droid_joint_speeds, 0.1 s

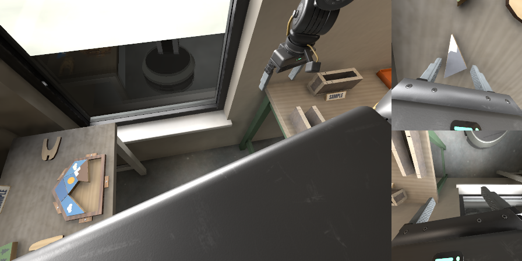R joints -39 123 21 125 -57 8 144, 390 -449 327, 0 0 -100, 0 100 0, 110. L joints 38 88 -117 95 -11 -7 -96, 132 628 28, 0 0 -100, -15 -99 0, 70. Torso joints 851. Base. Camera 109 -26 777, 43 -19 -88, -40 -92 0

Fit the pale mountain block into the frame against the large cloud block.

[0.00, 0.00, 0.00, 0.00, 0.00, 0.00, 0.00, 0.00, 0.00, -0.01, 0.00, -0.01, 0.00, 0.01, 0.04, 0.37, 0.000, 0.000, 0.000, 0.00]
